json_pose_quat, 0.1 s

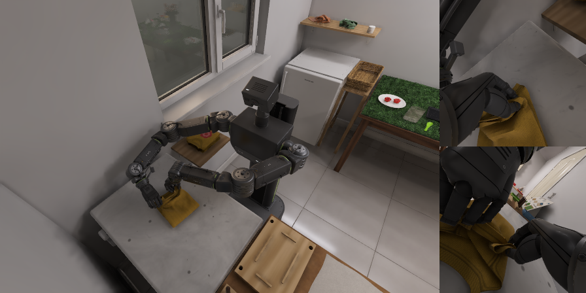R 590 -224 894, 4 30 -95, 13 94 30, 1, tips 13 35 103, 18 49 105, 3 48 105, -11 44 103, -24 45 92. L 471 -218 895, -5 23 -97, -19 95 23, 2, tips 13 -34 103, 17 -48 105, 3 -49 104, -10 -44 103, -23 -46 92. Base. Camera 791 364 1843, -52 -45 -72, -63 77 -3
{"right": {"position": [0.590, -0.224, 0.894], "rotation": [0.009, 0.069, 0.986, 0.153], "gripper": 0.001, "thumb": [0.013, 0.035, 0.103], "index": [0.018, 0.049, 0.105], "middle": [0.003, 0.048, 0.105], "ring": [-0.011, 0.044, 0.103], "little": [-0.024, 0.045, 0.092]}, "left": {"position": [0.471, -0.218, 0.895], "rotation": [0.014, 0.099, -0.988, -0.116], "gripper": 0.002, "thumb": [0.013, -0.034, 0.103], "index": [0.017, -0.048, 0.105], "middle": [0.003, -0.049, 0.104], "ring": [-0.010, -0.044, 0.103], "little": [-0.023, -0.046, 0.092]}, "base": [0.000, 0.000, 0.000]}

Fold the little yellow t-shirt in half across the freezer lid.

{"right": {"position": [0.590, -0.229, 0.890], "rotation": [0.010, 0.069, 0.986, 0.153], "gripper": 0.000, "thumb": [0.013, 0.041, 0.101], "index": [0.017, 0.044, 0.103], "middle": [0.003, 0.046, 0.104]}, "left": {"position": [0.472, -0.224, 0.891], "rotation": [0.011, 0.102, -0.987, -0.120], "gripper": 0.000, "thumb": [0.013, -0.041, 0.101], "index": [0.017, -0.043, 0.103], "middle": [0.003, -0.047, 0.103], "ring": [-0.010, -0.045, 0.102]}}
